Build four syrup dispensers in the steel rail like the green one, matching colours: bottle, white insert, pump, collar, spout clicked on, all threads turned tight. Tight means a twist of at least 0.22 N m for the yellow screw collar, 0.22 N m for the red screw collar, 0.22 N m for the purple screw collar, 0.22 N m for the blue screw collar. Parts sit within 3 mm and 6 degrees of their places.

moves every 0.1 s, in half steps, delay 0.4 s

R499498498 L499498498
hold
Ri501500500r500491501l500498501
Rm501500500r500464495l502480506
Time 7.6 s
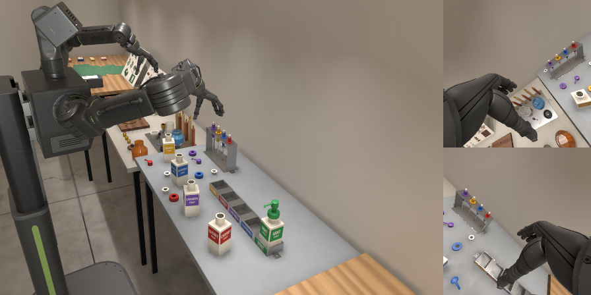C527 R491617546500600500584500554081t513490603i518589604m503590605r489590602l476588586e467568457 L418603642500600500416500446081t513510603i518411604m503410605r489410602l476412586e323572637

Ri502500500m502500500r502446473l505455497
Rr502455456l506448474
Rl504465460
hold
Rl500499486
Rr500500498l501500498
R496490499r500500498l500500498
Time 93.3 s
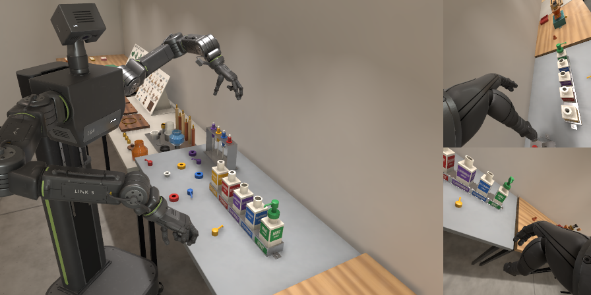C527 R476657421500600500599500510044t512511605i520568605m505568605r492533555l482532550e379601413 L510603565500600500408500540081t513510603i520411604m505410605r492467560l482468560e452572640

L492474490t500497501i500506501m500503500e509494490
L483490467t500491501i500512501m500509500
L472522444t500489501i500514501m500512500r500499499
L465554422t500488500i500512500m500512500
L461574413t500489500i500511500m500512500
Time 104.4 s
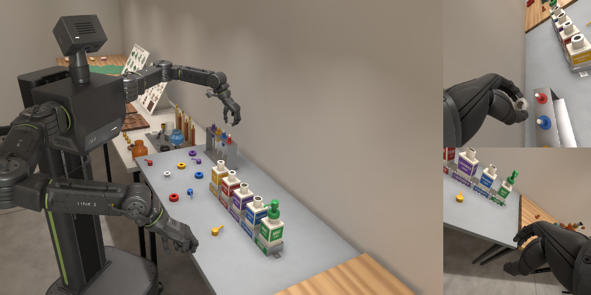C527 R476666421500600500599500510044t512511605i520568605m505568605r492533555l482532550e380609413 L517650604494600504415493552025t513480605i520443605m505442605r492466553l482467548e439606654

L514506364501500504500e591496421
L514508364501500504500e589494412
L514510365e582498404
L512514365501500502500e578500397
L512518365501500502500
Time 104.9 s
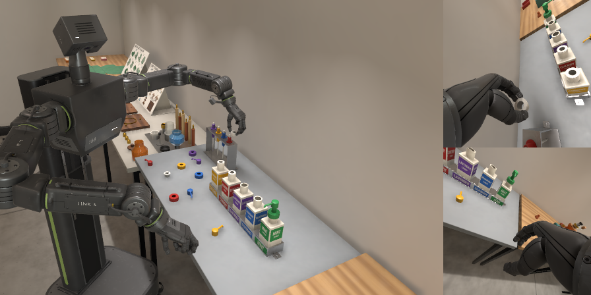C527 R476666421500600500599500510044t512511605i520568605m505568605r492533555l482532550e380609413 L521649575491599506416489553025t513480605i520443605m505442605r492466553l482467548e459606641

L512522365503500503500
L511528367503500503500
L513530367501500502500
L513536369501500504500
L513540376e527514371
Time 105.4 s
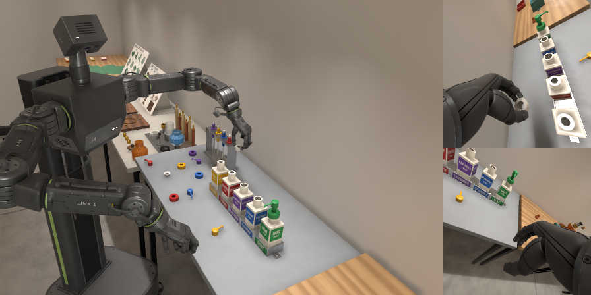C527 R476666421500600500599500510044t512511605i520568605m505568605r492533555l482532550e380608413 L524652546488599508416485552025t513480605i520443605m505442605r492466553l482467548e475606619

L509542393501500502500t499496499r500499499
L507538417
L505526454
L502514482
hold
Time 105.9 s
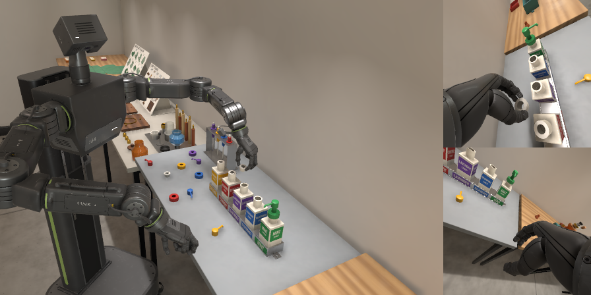C527 R476666421500600500599500510044t512511605i520568605m505568605r492533555l482532550e379609413 L527660517484598510417481552025t513480605i520443605m505442605r492466553l482467548e483609592

hold
hold
hold
hold
L499498504
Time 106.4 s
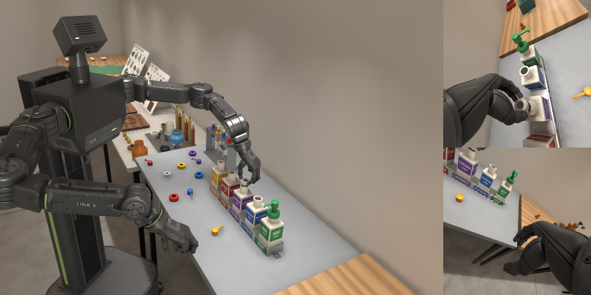C527 R476666421500600500599500510044t512511605i520568605m505568605r492533555l482532550e379609413 L528664509484598511417481552025t512479604i520443605m505441605r492465552l482467548e483611585

L499498506
hold
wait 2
L498502501
L496504501
L496506501
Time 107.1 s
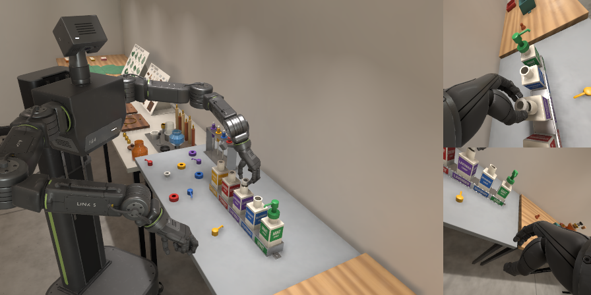C527 R476666421500600500599500510044t512511605i520568605m505568605r492533555l482532550e379609413 L528664509484598511417481552025t512479604i520443605m505441605r492465552l482467548e483611586

L496506501t501497499m500502499
L498504501
L500502500
L502500500
L504500499
hold
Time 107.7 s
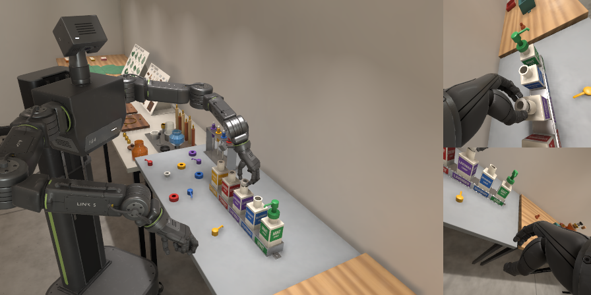C527 R476666421500600500599500510044t512511605i520568605m505568605r492533555l482532550e379609413 L527665509484598511417481552025t512480604i520443605m505441605r492465552l482467548e483612586

L502498500
L497498503496500493500
L495500505490500483500
L490502508487500478500
L489502510485500476500t500497500i500501500m500501500
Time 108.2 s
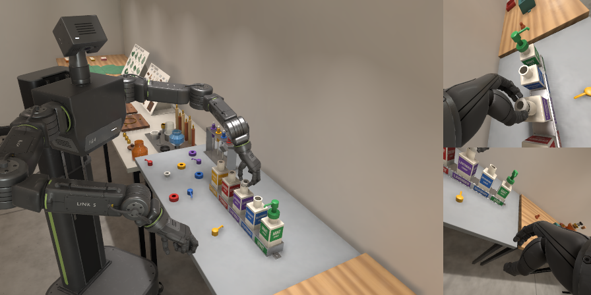C527 R476666421500600500599500510044t512511605i520568605m505568605r492533555l482532550e379609413 L528666508484598511417481552025t512480604i520443605m505442605r492465552l482467548e483612585

L492500506490502483500t500499500i500501500
L495500503t500501500i500499500m500499500
Li500499500m500499500
Lt500502500i500498500m500498500
Lt500503500i500497500m500497500
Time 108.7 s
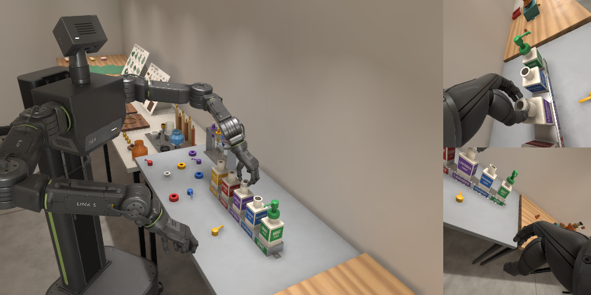C527 R476666421500600500599500510044t512511605i520568605m505568605r492533555l482532550e379609413 L527666509496600503415495553025t512480604i520443606m505442605r492465552l482467548e482613592

Lt500504500i500496500m500496500
L497492503
L497484503t500502500i500496500r500500501l500500501
L498480501m500499500r500500502
L500482502t500496500i500504500m500503500r500501503l500500502
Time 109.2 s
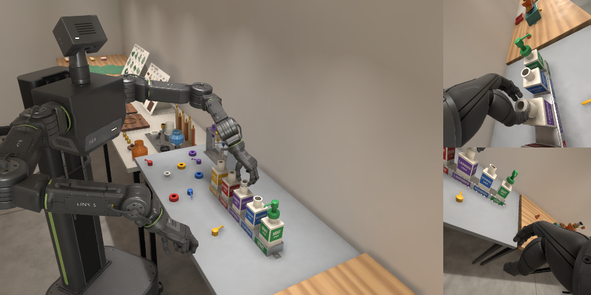C527 R476666421500600500599500510044t512511605i520568605m505568605r492533555l482532550e379609413 L527666509499600502416498554030t512483604i520441606m505439605r492465552l482467548e482613592

L497488503498500500500t500491500i500511500m500508500
L492494506497500497500t500488500i500513500m500512500
Lt500489500i500507499m500511500
Lt500496500i500504499m500505500
Lt500497500i500502500m500503500
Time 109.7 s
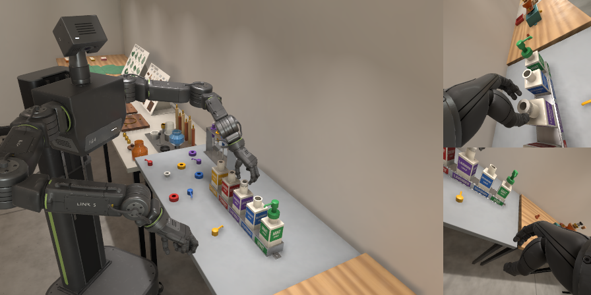C527 R476666421500600500599500510044t512511605i520568605m505568605r492533555l482532550e379609413 L527663509499600502416498554033t512484604i520439606m505438605r492466555l482467549e482612593

Lt500499499i500503500m500501499r500500499
Lt500499500i500501500m500501500r499500500
Lt500497499i500501499m500502499
Lm500501500r500500499l500500499
Lt501500500m499500500r501500500l501500500
Lt500499500i500501500m499500500r500500499l500500499
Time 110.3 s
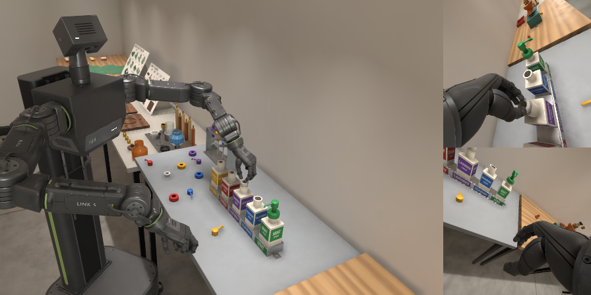C527 R476666421500600500599500510044t512511605i520568605m505568605r492533555l482532550e379609413 L526663510500600501416500554008t512471604i520451605m505451605r491466555l482467550e482612594

Lt500498500m500501500
Lt501492497i499504499m500504498r500500498l500500498
L498502500t500501501i500499501m501499501r500500501l500500501
L498506500t500503501i500498501
L498510501
L497516503m500499500
L497520505
L497526505
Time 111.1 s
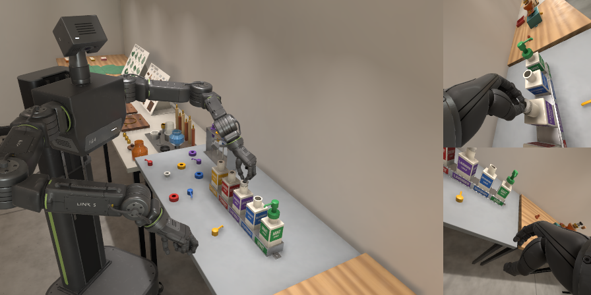C527 R476666421500600500599500510044t512511605i520568605m505568605r492533555l482532550e379609413 L526663509500600501416500554003t513467603i520452605m505452604r492466554l482467549e482613594

L498532508t500501500
L498540508m500499501
L500542510i500499500e498514501
L500542510t500501501m500498502e498512501
L500532508m500498501e498508500
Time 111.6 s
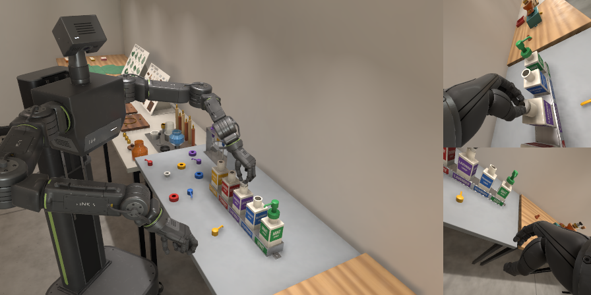C527 R475666421500600500599500510044t512511605i520568605m505568605r492533555l482532550e380609413 L526665509501600500416501554008t513471604i520450605m505451604r492466555l482467550e482614594

L501512506t501494498i500503499m500502499r500500499l501500499e500500498
L501496502t501491497i499505499m500503499r500500498
L502480500t500497499i500501500m500500499r500500499
L499466498t500509501i500492501m500491501
L496464499t499519502i501485501m500486501r500500501l500500501
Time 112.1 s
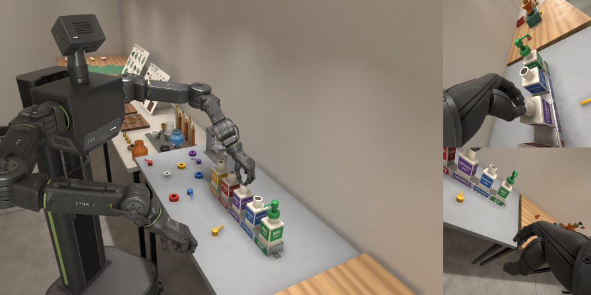C527 R475666421500600500599500510044t512511605i520568605m505568605r492533555l482532550e380608413 L526667510501600500416501554008t513470604i520450605m505450605r492466555l482467550e482614594

Li500487501m500487502
Li500492500m500493501r500500501
hold
hold
hold
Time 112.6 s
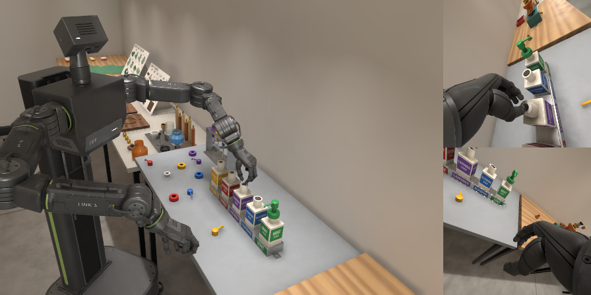C527 R476666421500600500599500510044t512511605i520568605m505568605r492533555l482532550e379609413 L526663509500600500416500554022t513477604i520443605m505442605r492466555l482467549e482612594

hold
L497482503t500505500i500495500m500495500
L493466504t500506500m500494500
L475460510i500495500
L450466519498504500500
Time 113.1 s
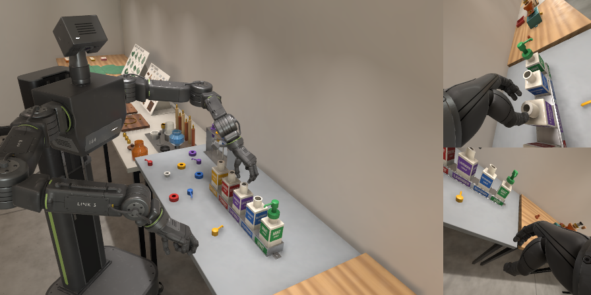C527 R476666421500600500599500510044t512511605i520568605m505568605r492533555l482532550e379609413 L526663509500600501416500554033t512484604i520437605m505438606r492466555l482467550e482612594

L421478530500508500500e492484550
L402484538500510500500
L391492542500512500500
L391498542500512502500
L407504535500510502500
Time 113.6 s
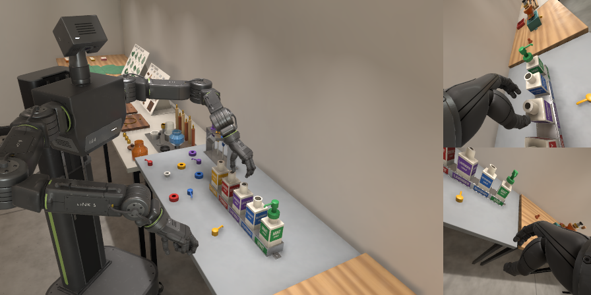C527 R476666421500600500599500510044t512511605i520568605m505568605r492533555l482532550e379609413 L520656512500600500417500555045t512489604i520432605m505432606r492466555l482467550e482609599

L428506528500508502500
L455506518
hold
hold
hold
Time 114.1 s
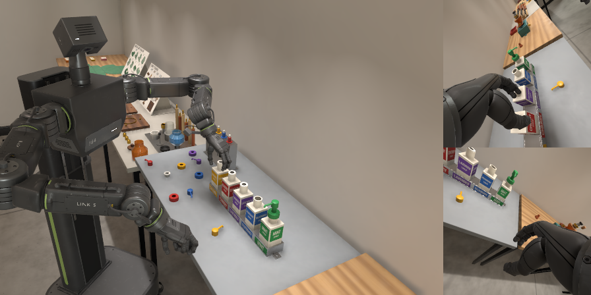C527 R476666421500600500599500510044t512511605i520568605m505568605r492533555l482532550e379609413 L499656519501600499421501561045t512489604i520432605m505432606r492466555l482467550e479609610

hold
R498494501e504496501 L498494501e501490496
R498480501e504482501 L498482501e501478496
R498466501e504468501 L498466501e501464496
R498458501e504460501 L498460501e501460496
R498464501e504466501 L498464501e500466498
